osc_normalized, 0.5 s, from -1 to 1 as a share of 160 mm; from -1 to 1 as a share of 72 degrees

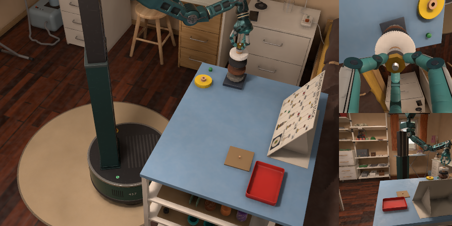R 637 12 252, 0 0 -100, -31 95 1, 31, tips 0 -24 151, 21 12 152, -19 11 151. Base. Camera 2 -1736 1545, 10 70 -70, 99 -14 1

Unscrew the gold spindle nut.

[0.000, 0.002, 0.013, -0.005, 0.002, 0.777, 0.80, 0.000, 0.035, -0.014, -0.041, -0.021, -0.026, 0.041, -0.021, -0.026, 0.000, 0.000, 0.000]
